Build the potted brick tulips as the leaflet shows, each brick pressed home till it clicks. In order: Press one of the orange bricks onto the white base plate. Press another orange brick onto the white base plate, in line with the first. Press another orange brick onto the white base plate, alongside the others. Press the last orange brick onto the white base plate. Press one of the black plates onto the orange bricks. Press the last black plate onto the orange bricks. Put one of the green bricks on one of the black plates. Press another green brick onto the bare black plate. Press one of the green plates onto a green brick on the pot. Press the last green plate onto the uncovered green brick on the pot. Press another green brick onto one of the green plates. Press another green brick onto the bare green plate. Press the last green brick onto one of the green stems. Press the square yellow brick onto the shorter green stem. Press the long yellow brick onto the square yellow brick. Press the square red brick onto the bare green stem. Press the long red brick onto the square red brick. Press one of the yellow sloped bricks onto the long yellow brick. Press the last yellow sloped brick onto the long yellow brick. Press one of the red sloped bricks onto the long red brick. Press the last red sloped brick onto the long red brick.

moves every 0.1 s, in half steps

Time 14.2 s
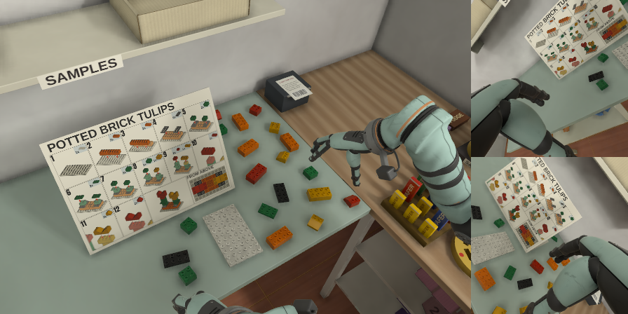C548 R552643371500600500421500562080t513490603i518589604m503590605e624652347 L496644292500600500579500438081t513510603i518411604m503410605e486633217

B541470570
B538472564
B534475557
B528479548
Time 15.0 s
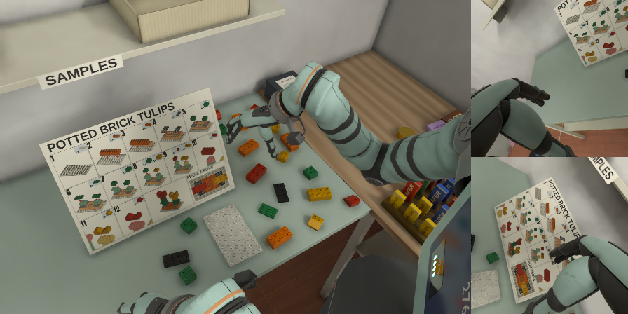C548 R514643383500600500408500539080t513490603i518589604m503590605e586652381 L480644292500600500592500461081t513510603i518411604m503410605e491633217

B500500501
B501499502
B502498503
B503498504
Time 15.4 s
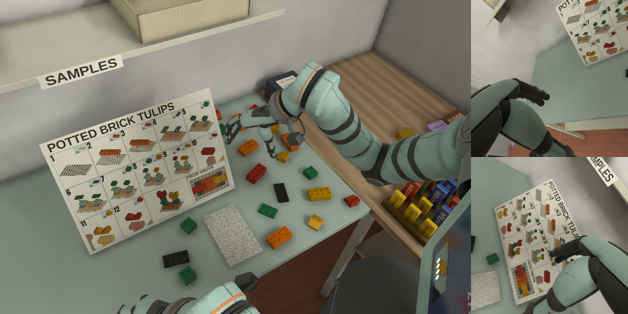C548 R513643383500600500408500539080t513490603i518589604m503590605e585652381 L480644292500600500592500461081t513510603i518411604m503410605e491633217

B503497506
B504496507
B505496508
B505496510
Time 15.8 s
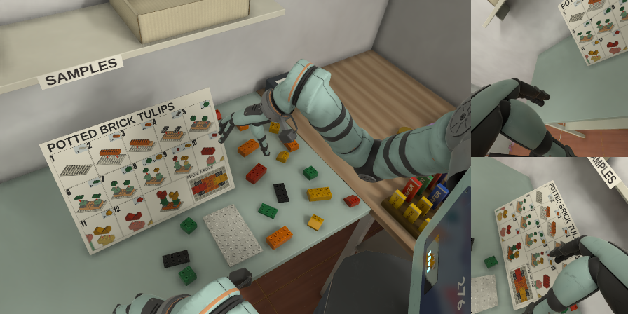C548 R510643384500600500407500537080t513490603i518589604m503590605e582652383 L479644292500600500593500463081t513510603i518411604m503410605e491633217

B505496511
B506495511
B507494511
B507494512
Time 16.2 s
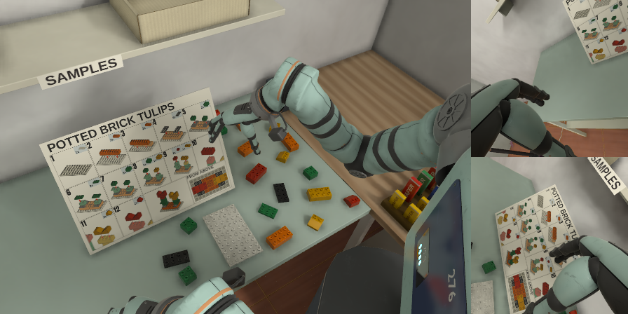C548 R505643384500600500406500534080t513490603i518589604m503590605e577652386 L477644291500600500594500466081t513510603i518411604m503410605e492633217

B508494513
B508494514
B508494514
B508494514
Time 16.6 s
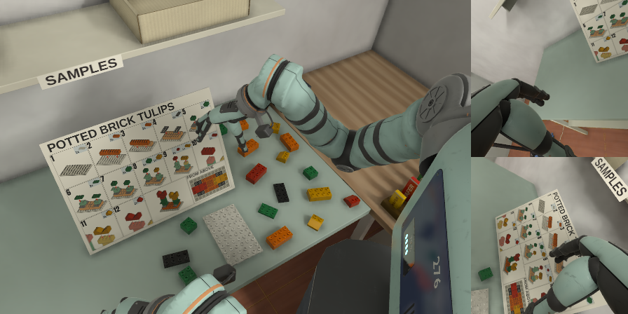C548 R498643385500600500404500529080t513490603i518589604m503590605e570652390 L474644291500600500596500471081t513510603i518411604m503410605e493633217

B508493515
B508493515
B508494514
B508494514
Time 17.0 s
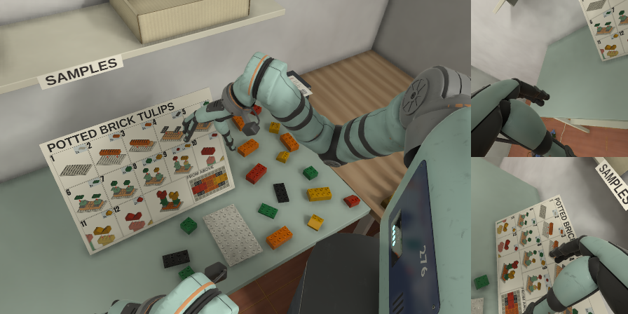C548 R491643385500600500403500525080t513490603i518589604m503590605e563652394 L472644290500600500597500475081t513510603i518411604m503410605e494633218

B508493514
B508493513
B507494513
B507495512
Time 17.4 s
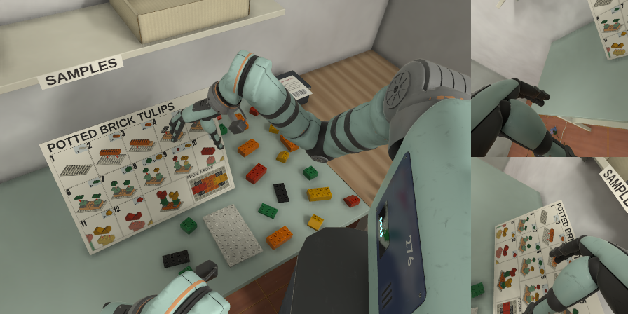C548 R485643385500600500402500520080t513490603i518589604m503590605e557652397 L469644290500600500598500479081t513510603i518411604m503410605e494633218

B507495512
B506495511
B505495510
B505496509
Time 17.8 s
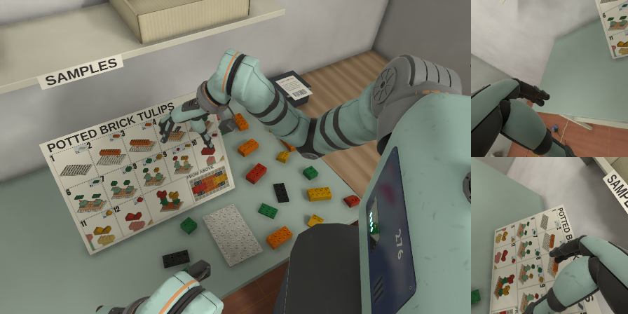C548 R480643385500600500401500517080t513490603i518589604m503590605e551652399 L468644289500600500598500483081t513510603i518411604m503410605e495633218

B505497508
B504497507
B503497506
B502498504
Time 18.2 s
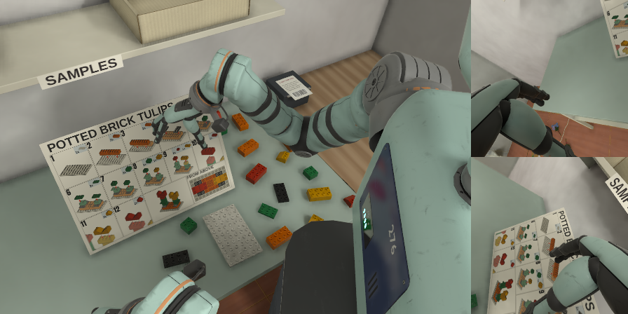C548 R477643384500600500401500515080t513490603i518589604m503590605e547652400 L466644288500600500599500485081t513510603i518411604m503410605e495633218

B502498503
hold
B500500501
hold
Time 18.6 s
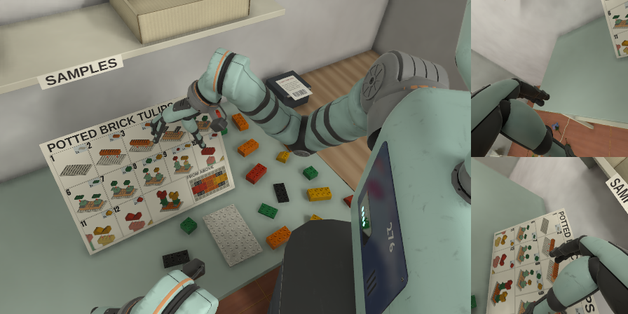C548 R476643385500600500401500515080t513490603i518589604m503590605e546652401 L466644288500600500599500485081t513510603i518411604m503410605e496633218

hold
hold
hold
hold
hold
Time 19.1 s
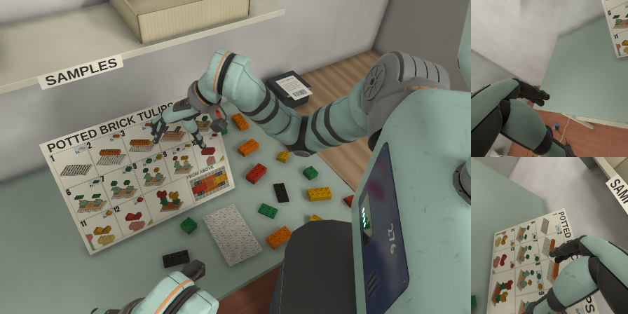C548 R476643384500600500401500515080t513490603i518589604m503590605e546652401 L466644288500600500599500485081t513510603i518411604m503410605e496633218

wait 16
Ri501500500m501500500
Ri502500500m502500500
hold
hold
hold
hold
hold
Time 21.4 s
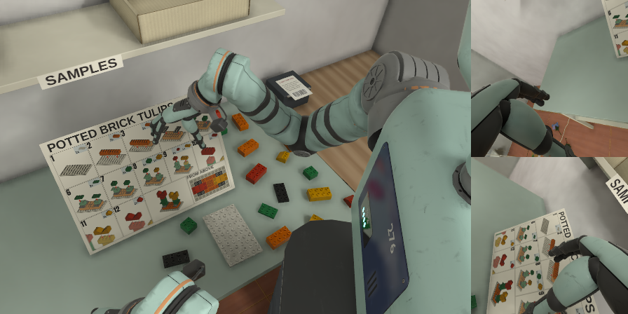C548 R476643384500600500401500515080t513490603i520589604m505590605e546652401 L466644288500600500599500485081t513510603i518411604m503410605e496633218

R504474503500504500500t500504501i500492501m500495500e490478530
R510452511500508500500t500510501i500487501m500489500e484450566
R523448531500510500500t500511501i500486501m500488500e506428596
R536454553500512500500t500513500i500489500m500488500e538420602
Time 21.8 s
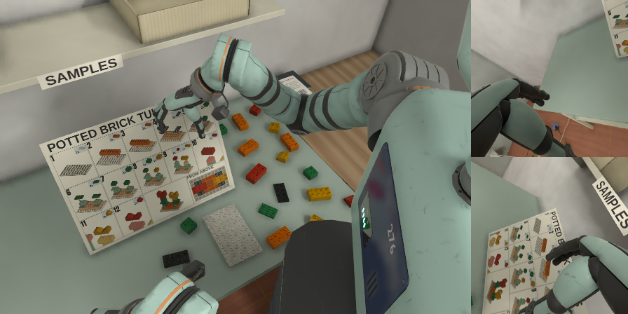C548 R478636388500600500402500520068t513498605i520577606m505580605e546642414 L466644288500600500599500485081t513510603i518411604m503410605e496634218

R547476570500514500500t500511500i500495500m500488500e565454566
R554502580500516500500t500505500i500496500m500495500e580502520
R554520580500516500500t500506500i500496500m500495500e581532488
R552534579500516500500t500505500i500498500m500499500e578546467
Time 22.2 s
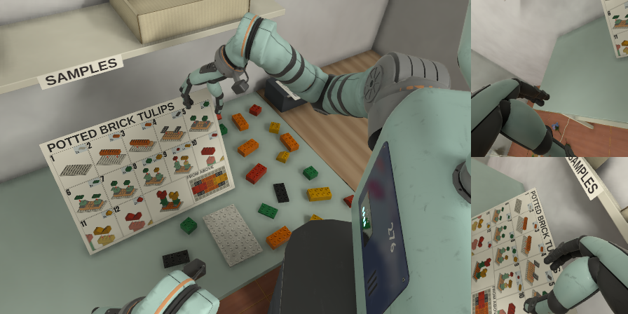C548 R489635405500600500405500531051t513507605i520570606m505571605e562639421 L467644288500600500599500485081t513510603i518411604m503410605e496633218

R550546576500516500500t501518498i500493499m500492498e570552453
R548554572502516499500t500501500i501500500m500499500e564550445
R547560570502516499500i501500500m500499500e556542442
R546564569502516499500i500502500m500502501e551536442
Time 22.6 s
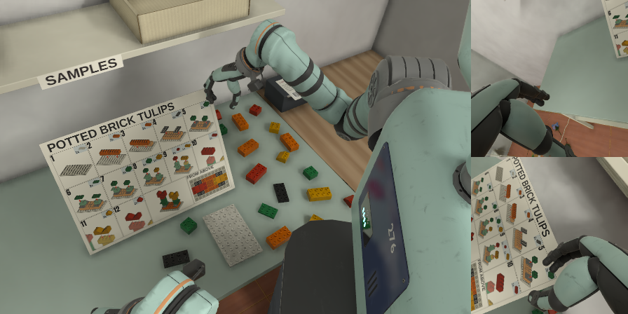C548 R499647421499600499409500542041t513514604i520568605m505568605e577650410 L466644288500600500599500485081t513510603i518411604m503410605e496633218

R543568563502518499500e546530445
R542572560502518499500e541524448
R540578556502516499500e535520451
R538582552502516499500e531516455
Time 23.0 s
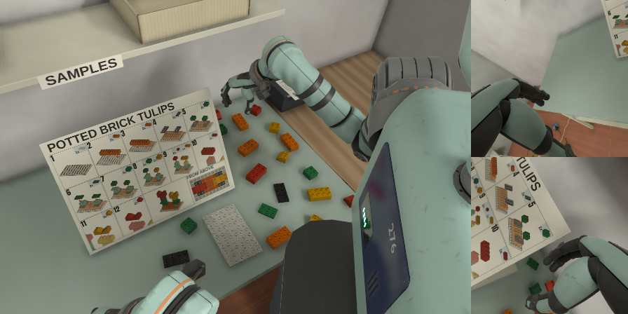C548 R508663435499600499415500553045t513510605i520568605m505568605e586655399 L466644288500600500599500485081t513510603i518411604m503410605e495634218

R533586548502516499500e524512459
R531588543502516499500
R527592536502516499500
R524596530502516499500
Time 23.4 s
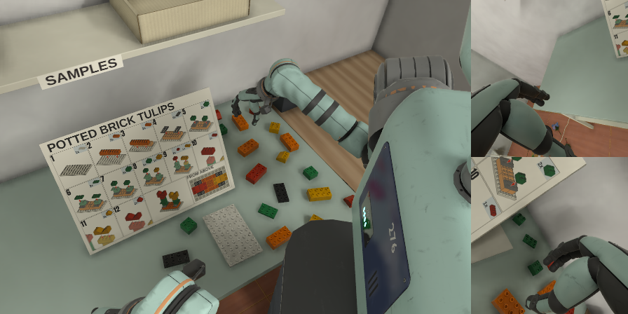C548 R514682446499600499422500563045t513510605i520568605m505568605e591657391 L466644288500600500599500485081t513510603i518411604m503410605e496634218

R518596522502516499500
R514592513502516499500
R510578506502512499500
R504562500502508499500
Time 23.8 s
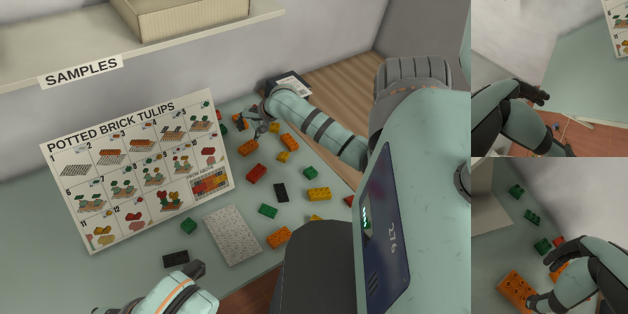C548 R517702450500600500430500571045t513510605i520568605m505568605e590659386 L466644288500600500599500485081t513510603i518411604m503410605e496634218

R503536496
R501510497500502500500
hold
hold
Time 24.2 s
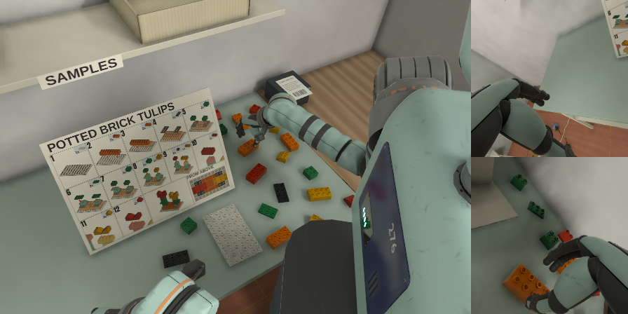C548 R517707450500600500431500573045t513510605i520568605m505568605e589660385 L466644288500600500599500485081t513510603i518411604m503410605e496634218

hold
hold
R503494496
R503492496
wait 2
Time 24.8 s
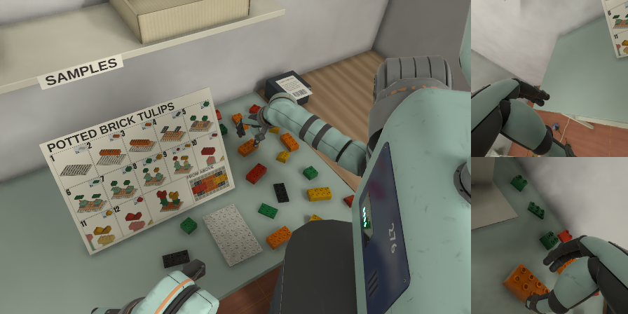C548 R518706450500600500431500573045t513510605i520568605m505568605e589660385 L466644288500600500599500485081t513510603i518411604m503410605e496634218

hold
R504506498
R506518499
R504524498
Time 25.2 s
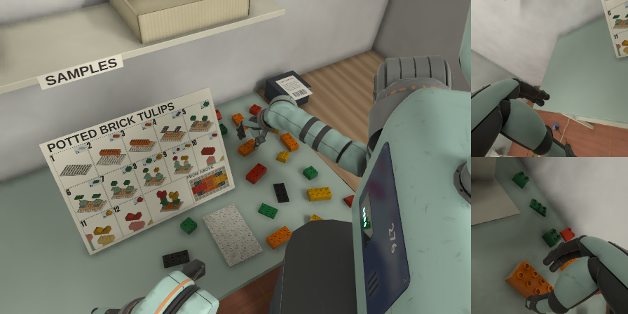C548 R518709450500600500431500573045t513510605i520568605m505568605e589660384 L466644288500600500599500485081t513510603i518411604m503410605e496634218

R502526499t500504500i500497500m500497500
R502520499t500506500i500495500m500495500
R501512497i500495500m500495500
R501506497t500505500i500495500m500495500
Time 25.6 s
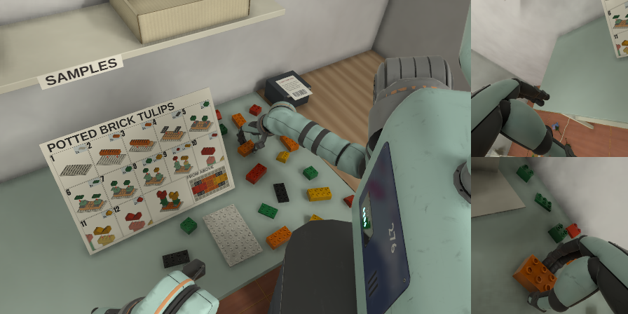C548 R518714450500600500431500573037t513515605i520564605m505564605e588660384 L466644288500600500599500485081t513510603i518411604m503410605e496634218

Rt500504500i500495500m500495500
Rt500504500i500496500m500495500
Rt500504500i500496500m500495500
Rt500499500i500495500m500499500
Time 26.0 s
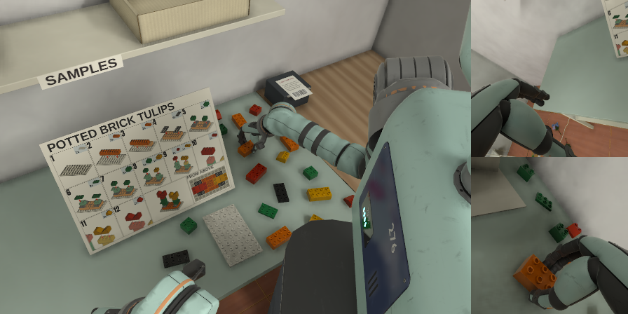C548 R518714450500600500431500573029t513518605i520559605m505559606e588660384 L466644288500600500599500485081t513510603i518411604m503410605e496634218

Rt500505499i500498500m500498499
R502492499500498500500t501516496i499494498m500493497
R501474497500494500500t502527492i499491497m500489496
R500454491500488500500t503528490i499488496m500488495
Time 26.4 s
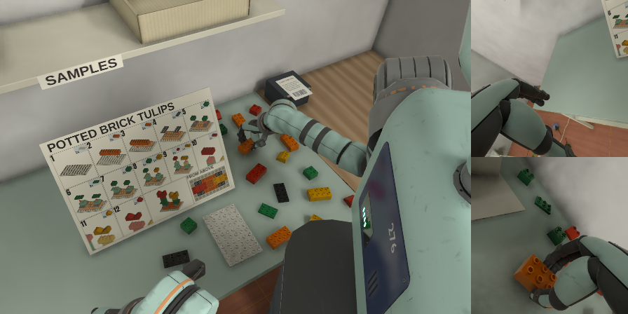C548 R518711449500600500429500570026t513520604i520559605m506559605e589660385 L466644288500600500599500485081t513510603i518411604m503410605e496634218

R500444473500478500500i499487496m499487495
R497442454500472500500m499486495
R494452436500468500500t502526491e532492493
R492464423498466501500
